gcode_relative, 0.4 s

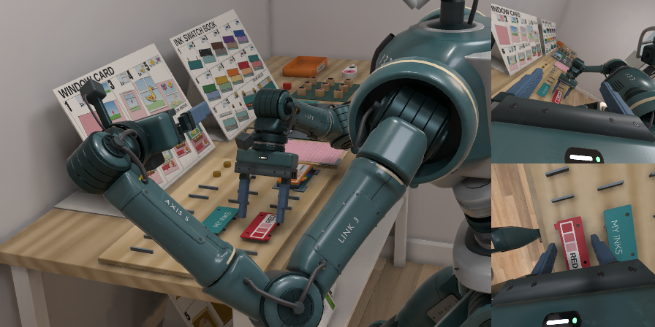R 350 65 46, 0 40 -91, 100 2 0, 65. L 390 317 311, 8 -99 -7, -94 -10 33, 110. Base. Camera -123 1216 652, 37 -85 -37, -92 -38 -5

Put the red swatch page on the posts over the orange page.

T1 G91 G1 X-0.8 Y-0.6 Z-11.0 A0.0 B0.0 C0.0 S41.2
